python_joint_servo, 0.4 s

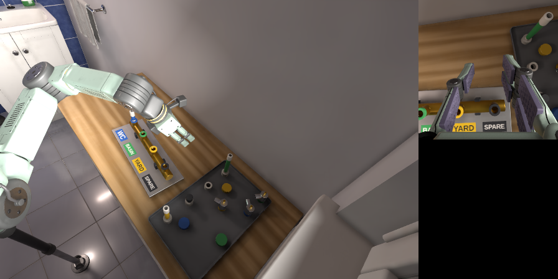R joints -58 100 65 123 95 90 -61, 714 -41 180, 52 -4 -85, -9 -100 0, 42. Torso joints 587. Base. Camera 460 -422 688, 46 47 -75, 78 -62 10
arm.servo_j([-1.021, 1.749, 1.130, 2.150, 1.666, 1.574, -1.065])
arm.gripper.move(0.042)
torso.move(0.587)
base.move(0.000, 0.000, 0.000)

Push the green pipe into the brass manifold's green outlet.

arm.servo_j([-0.787, 1.779, 1.211, 1.903, 1.702, 1.501, -0.924])
